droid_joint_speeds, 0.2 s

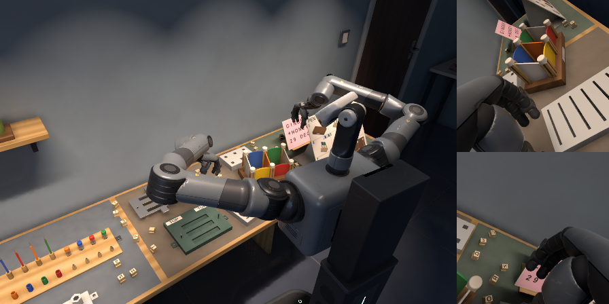R joints 59 96 -43 111 -100 71 -135, 542 -286 273, 2 0 -100, 99 -16 2, 44, tips 17 16 124, 26 77 125, 6 77 125, -13 40 67. L joints 94 93 -97 123 123 -41 -36, 501 199 164, 1 -2 -100, -35 94 -2, 45, tips 17 -16 123, 26 -77 125, 6 -77 125, -13 -40 67. Torso joints 575. Base. Camera -445 654 1012, 71 -41 -57, -48 -88 2

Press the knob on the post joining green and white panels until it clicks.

[-0.19, 0.74, 0.14, 0.03, 0.66, -0.27, -0.49, 0.54, 0.000, 0.000, 0.000, 0.000, 0.000, 0.000, 0.000, 0.000, 0.000, 0.000, 0.000, 0.000, 0.00, 0.00, 0.00, 0.00, 0.00, 0.00, 0.00, 0.53, 0.000, 0.000, 0.000, 0.000, 0.000, 0.000, 0.000, 0.000, 0.000, 0.000, 0.000, 0.000, 0.000, 0.000, 0.000, 0.00]
